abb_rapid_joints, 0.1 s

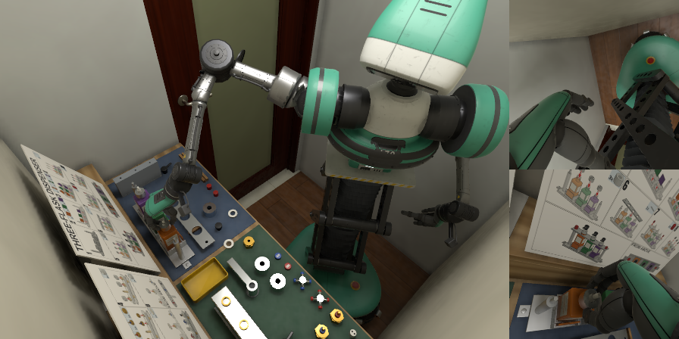R joints 34 112 -63 111 54 -52 94, 318 -612 1002, 0 1 -100, 40 -92 -1, 26, tips 14 25 124, 25 68 126, 5 65 125, -10 42 56, -22 42 51. L joints -57 17 9 136 -149 103 -89, 26 209 834, -37 -74 -56, 25 -66 71, 96, tips 15 12 123, 21 -106 124, 4 -106 125, -13 -107 122, -28 -104 102. Torso joints 367. Base. Camera 766 -238 1846, -64 -13 -76, -19 98 0
T_ROB_R: MoveAbsJ [34.3,111.9,-63.3,110.9,54.3,-51.6,94.4], vmax, fine, tool0;
T_ROB_R: g_MoveTo 25.8;
T_ROB_R: Set_thumb [13.7,25.3,124.2];
T_ROB_R: Set_index [24.5,67.6,125.9];
T_ROB_R: Set_middle [4.8,64.6,125.1];
T_ROB_R: Set_ring [-10.2,42.5,56.2];
T_ROB_R: Set_little [-22.0,41.8,51.1];
T_ROB_L: MoveAbsJ [-56.9,16.5,9.3,135.7,-148.8,103.2,-88.6], vmax, fine, tool0;
T_ROB_L: g_MoveTo 96.0;
T_ROB_L: Set_thumb [15.1,12.0,123.1];
T_ROB_L: Set_index [21.1,-105.7,124.2];
T_ROB_L: Set_middle [4.0,-106.2,125.3];
T_ROB_L: Set_ring [-12.6,-106.9,121.5];
T_ROB_L: Set_little [-28.2,-104.4,102.2];
Set_torso [367.1];
Set_base [0.0,0.0,0.0];

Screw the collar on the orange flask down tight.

T_ROB_R: MoveAbsJ [34.2,112.5,-63.8,111.1,54.2,-49.7,92.9], vmax, fine, tool0;
T_ROB_R: g_MoveTo 28.6;
T_ROB_R: Set_thumb [13.7,23.4,124.2];
T_ROB_R: Set_index [24.5,68.8,125.9];
T_ROB_R: Set_middle [4.8,65.8,125.1];
T_ROB_R: Set_ring [-10.6,42.0,56.6];
T_ROB_R: Set_little [-21.5,41.4,51.1];
Set_base [0.2,0.1,0.0];
